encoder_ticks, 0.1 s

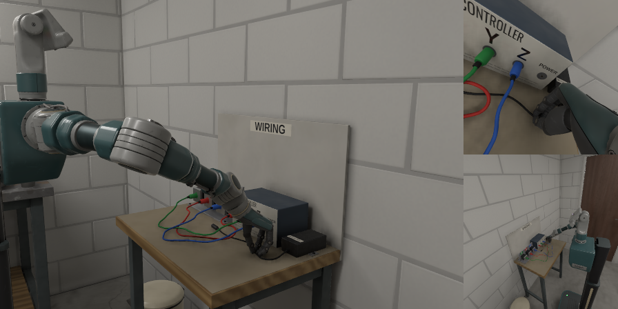R joints 97 84 -123 102 -131 37 -115, 497 -447 15, 2 5 -100, 93 -36 0, 0, tips 16 39 124, 21 51 126, 4 52 125, -12 49 122, -28 51 109. Torso joints 719. Base. Camera -241 -1167 459, 66 74 -16, 75 -66 1
3147,3009,644,3208,555,2473,737,0,16,39,124,21,51,126,4,52,125,-12,49,122,-28,51,109,719,0,0,2048

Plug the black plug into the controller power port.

3135,3031,655,3185,537,2507,807,0,15,44,124,21,48,124,4,48,125,-12,47,122,-28,49,109,719,0,0,2048
